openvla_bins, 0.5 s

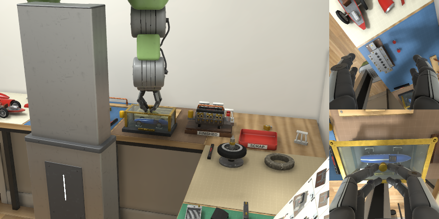R -69 -5 1882, -1 94 34, 97 10 -23, 15, tips 18 -18 146, 18 14 146, -18 13 145, -18 -13 145. L -585 -164 2021, 0 94 33, 72 -23 66, 126, tips 18 74 147, 18 -74 147, -18 -74 147, -18 74 147. Base. Camera 733, 0 -94 -34

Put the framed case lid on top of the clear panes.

132 91 173 161 131 119 60 128 120 129 128 138 128 128 136 128 128 120 127 128 128 128 128 128 128 255 128 128 128 128 128 128 128 128 128 128 128 128 128 128 128
